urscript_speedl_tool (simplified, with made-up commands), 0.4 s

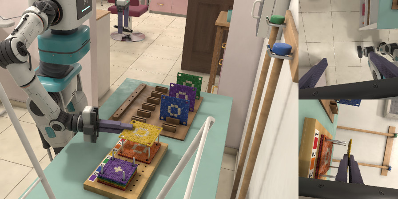R -34 670 1000, 99 0 -10, 0 -100 0, 5. L -118 553 1850, 0 100 0, -17 0 -99, 128. Base. Camera 775, 3 48 88, 100 -6 0

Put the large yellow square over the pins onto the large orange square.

right: speedl(in_tool([0.000, -0.026, 0.001, 0.00, 0.00, -0.01]), a=5)
right: rq_move(254)
left: speedl(in_tool([0.000, 0.000, 0.000, 0.00, 0.00, 0.00]), a=5)
left: rq_move(0)
set_base([0.000, 0.000, 0.000])
